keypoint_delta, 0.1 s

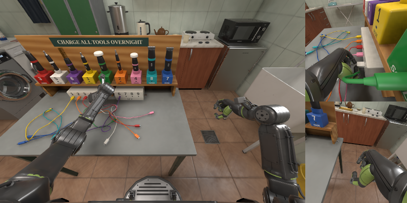R 338 442 350, -43 89 17, 28 -5 96, 17, tips 17 25 107, 17 69 107, 6 44 74, -10 40 66, -21 39 60. L -397 521 529, -18 86 48, 95 3 30, 0, tips 18 -38 105, 18 -62 109, 7 -45 62, -10 -43 56, -22 -42 51. Base. Head 0 46. Camera 557, 0 71 70, 100 0 0

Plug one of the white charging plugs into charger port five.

R500501503498501495501500503t500500500i500500500m500500499r500500500l500500499 L499500504500498501508499505t501491495i504520490m500500500r500500500l500500500 B500500499 E499500
